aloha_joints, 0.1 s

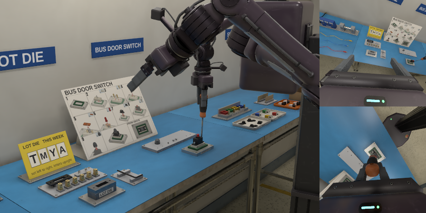R joints 106 49 -115 129 -74 -1 123, 357 -179 1104, 1 -1 -100, -70 72 -1, 31. L joints 113 147 -68 132 -83 34 -99, 255 463 1328, 73 -23 -64, -16 -97 16, 110. Torso joints 920. Base. Camera -199 1287 1510, 44 -86 -26, -89 -46 0
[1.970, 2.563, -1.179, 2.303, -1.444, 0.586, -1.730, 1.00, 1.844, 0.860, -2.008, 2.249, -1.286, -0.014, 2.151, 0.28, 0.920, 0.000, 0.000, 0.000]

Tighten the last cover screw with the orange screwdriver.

[1.968, 2.560, -1.173, 2.301, -1.447, 0.589, -1.727, 1.00, 1.905, 0.854, -2.038, 2.264, -1.276, 0.023, 2.166, 0.20, 0.918, 0.000, 0.000, 0.000]
